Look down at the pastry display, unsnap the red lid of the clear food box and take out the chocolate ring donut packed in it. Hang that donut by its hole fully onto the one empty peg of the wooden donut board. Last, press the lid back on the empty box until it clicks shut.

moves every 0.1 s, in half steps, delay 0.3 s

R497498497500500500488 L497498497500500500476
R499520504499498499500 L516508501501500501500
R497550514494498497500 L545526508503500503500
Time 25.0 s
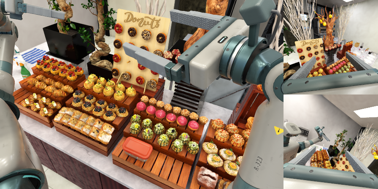C540 R505537344435509576571470564128e546613274 L422559439587529539546479414128e333592471

R500590528490496493500 L581546515506500506500
R502618538487494493500 L608560522507500507500
R503638545484492490500 L622572524507500507500
R502644547483492492500 L626578523509500508500
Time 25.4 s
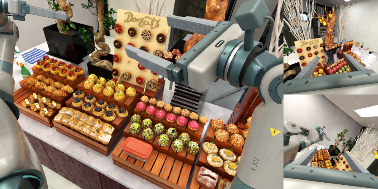C540 R504541346435510575570470565116e546614274 L426561440587530539546480414104e335592472

R499646547483492492500 L625584518509502508500e582532522
R496648547482492490500 L622588516507504510500e582536519
R496648547483492489500 L619592513507506510500
R498648548483492489500 L616598513507508510500
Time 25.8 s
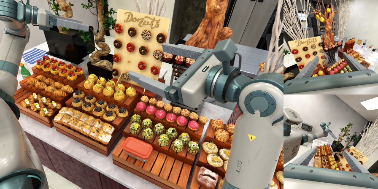C540 R505561353433519571566473570116e546626275 L445573444586532541547485413104e345595475

R501648548483492489500 L613604510507510510500
R501648548483492489500 L609610506509512511500
R501648548482494490500 L603616500507514513500e561568509
R499646547482494490500 L596620496507518513500e548568505
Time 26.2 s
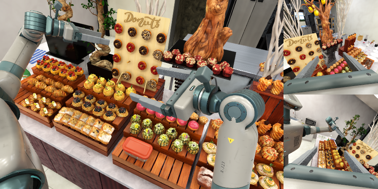C540 R505585361431529566562476575116e545638276 L464587447585535539545491411104e358601478

R499648547483494489500 L588626491506520514500e537570505
R499646547484492490500e487538513 L579632485506524514500e528574503
R499646547483492489500e479558524 L568638479506528514500e520578500
R502648547483494489500 L558644473506530514500e510576498
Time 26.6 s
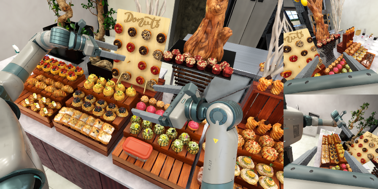C540 R506608369430538561558480579116e542649278 L481605447585540534538497408104e368611480

R502648547483494489500 L546648467503534514500
R501648548483494489500 L535650461503536514500
R500646545483494489500 L521650456503540514500
R500646545483494489500 L509652450502540513500e474562495
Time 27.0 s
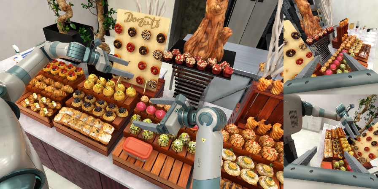C540 R506631376430547554553484583116e539657280 L492627445586546523524503403104e372622480

R502646547483494489500 L497650446502542513500
R502646547483494489500 L487650442500542511500
R502646547483494489500 L478648439500542511500
R502646547483496489500 L470646437499542510500
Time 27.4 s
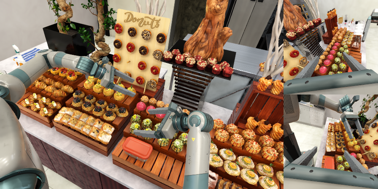C540 R507654384431555547549489586116e536665285 L496651438585552506503505400104e370633479

R503646545483496489500 L460642435499540510500e473540490
R503646545484496487500 L453638434497536509500e473536490
R503632540486494489500 L448636433497532509500e476538490
R502614535487496490500 L443634433496528507500e476542488
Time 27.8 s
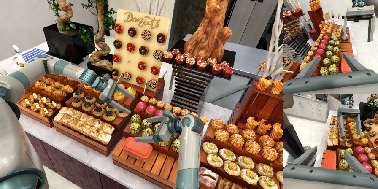C540 R507677392433563539546495589116e532671291 L493675429581557487481505402104e364641478

R502582524490498493500 L444622437496522507500e481542487
R500548514 L448604444497518506500
R500520506499500496500 L461574459499514504500
L477542475
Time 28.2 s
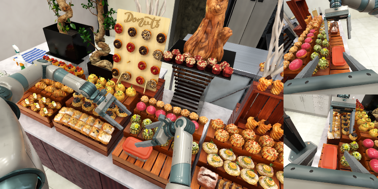C540 R508698398435569532543499590116e529675298 L485696419575560472464502407104e360648476

R500500497
hold
hold
hold
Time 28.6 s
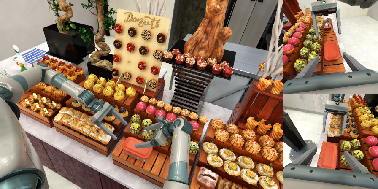C540 R508702400436571530543500590116e527676300 L480708413571561467457500410104e357653475

hold
hold
L499498496
R499496496 L499496493
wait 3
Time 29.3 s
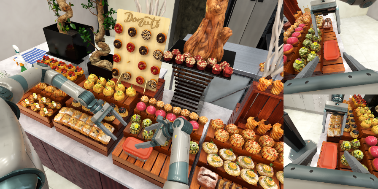C540 R508702400436571531543500590116e527676300 L480708413571562466457500410104e357653475

R499498496
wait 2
L501526496500500500497
L504552496500500500497
L507578493
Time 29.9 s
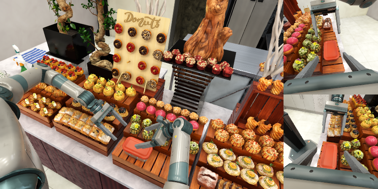C540 R508702400436571531543500590116e527676300 L480708413571562466457500410104e357653475

L510586493
L515588490e525546483
L521584487500500500500e532546481
L527576484
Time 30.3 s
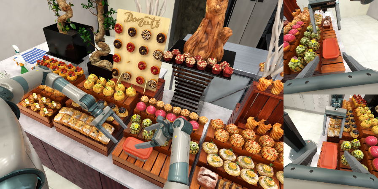C540 R508702399436571531543500590116e527676300 L480716412571562466457500410101e358656473

L530568481
L534556480500500500500
L535546478
L538536478
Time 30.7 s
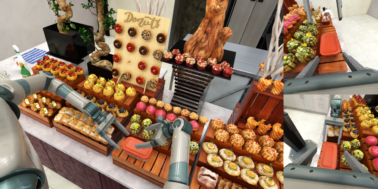C540 R508702399436571531543500590116e527676300 L484729411571562466457500410101e362664470

L534532480
L525520486
R496500499 L514510491
R482516504
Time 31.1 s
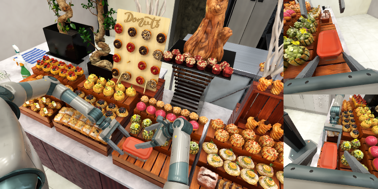C540 R508702399436571531543500590116e527676300 L490737408571561465456500410101e368671467

R465534513 L500500497500500500461
R454550519
R454550519
R465538513500502500500
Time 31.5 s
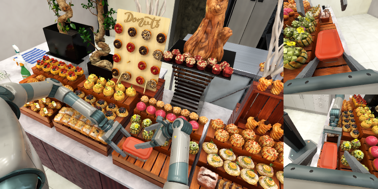C540 R507703400436571531543500590116e527676300 L492739407571562466457500410099e371673466

hold
hold
hold
hold
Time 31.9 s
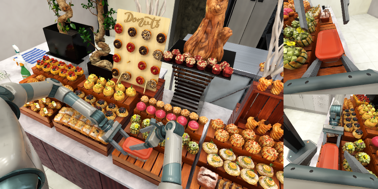C540 R500710403436571531543500590116e524681301 L492739407571561465456500410076e371673465

R487520504500500500496
R477540509
R469558514
R466562514
R469558514
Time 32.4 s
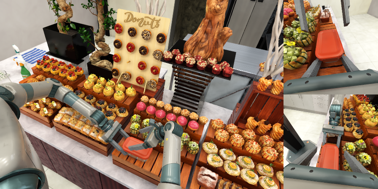C540 R499711403436571531544500590113e523682301 L492739407571561466456500410076e371673466

R472550512
R476542510
R480536506
R486524503
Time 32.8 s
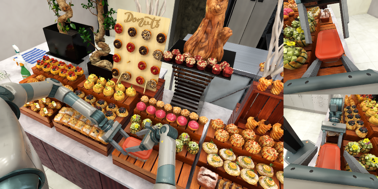C540 R495721406436571531543500590112e520686302 L492739407571561465456500410076e371673466

hold
hold
R499500499
R499498499500500500472
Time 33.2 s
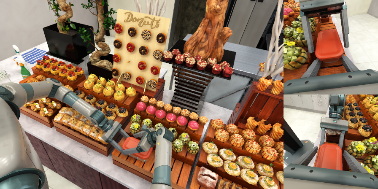C540 R491727407436571531544500590112e517689303 L492739407571561465456500410076e371673466

hold
hold
hold
hold
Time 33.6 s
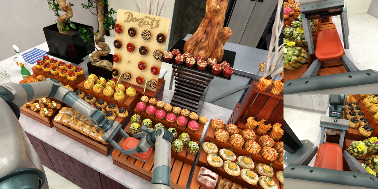C540 R491728407436571531544500590108e517689303 L492739407571561465456500410076e371673466

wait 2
R499486499
R500474497e501496507
R500462497
R500460497
R499458499
R500458497
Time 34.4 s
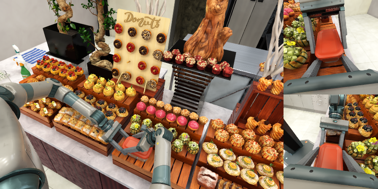C540 R491726407436571531544500590097e517689304 L492739407571561465457500410076e371673466

R500458497
R500460497
R499470499
hold
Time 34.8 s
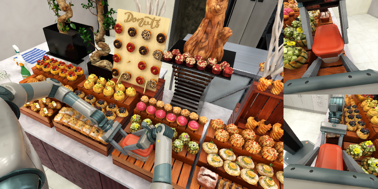C540 R491720407436571531544500590097e518687304 L492739407571561466457500410076e371673465

hold
hold
hold
R525498483 L500498497500500500526
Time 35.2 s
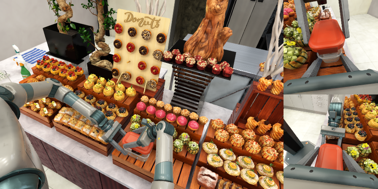C540 R491716407436571531544500590097e519685304 L492739407571561466457500410076e371673465

R551498468
R579498451
R594498444 L497496497
R601498440 L482480504
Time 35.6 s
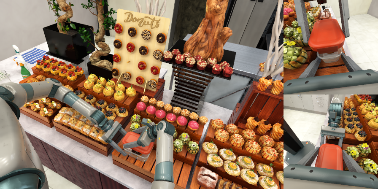C540 R492715407436571531544500590097e520685304 L492739407571561465457500410101e371673465

R605498438 L465462513
R604498437 L449444523e456450527
R603498438 L444430526e451438533
R604498437 L449410523e455428534
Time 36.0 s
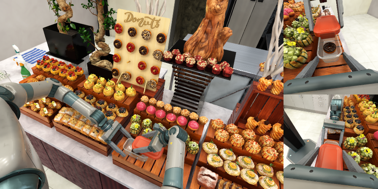C540 R507715399436570531544500590097e524682298 L491738407571561465457500410102e370673466

R604498440 L459392516499498501500e464426531
R594498444 L475386509497492509500
R577498453 L490396502496484516500
R551498468 L506424494492476523500
